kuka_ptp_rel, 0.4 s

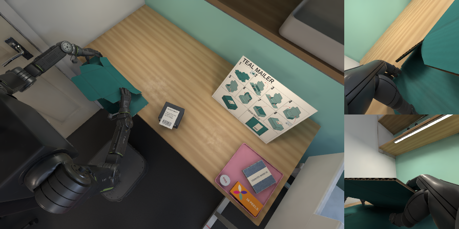R joints -1 -1 -35 73 -29 24 71, 426 130 856, 27 89 -36, 79 1 61, 39, tips 13 13 104, 18 65 105, 3 64 105, -10 64 102, -23 67 91. L joints 11 44 -5 65 74 -48 -48, 500 462 812, 4 -1 -100, -94 35 -4, 81, tips 13 10 103, 18 -89 104, 3 -90 105, -11 -90 102, -24 -88 86. Torso joints 814. Base. Camera 270 -404 1736, 27 21 -94, 64 -77 1

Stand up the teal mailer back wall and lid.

R: PTP_REL {A1 2.15, A2 1.16, A3 -1.87, A4 5.59, A5 5.83, A6 -10.25, A7 10.04}
R: GRIP(39.1)
R: SET_thumb({thumb_x 0.0, thumb_y -0.3, thumb_z 1.0})
R: SET_ring({ring_x -0.4, ring_y 1.8, ring_z 1.0})
L: GRIP(72.6)
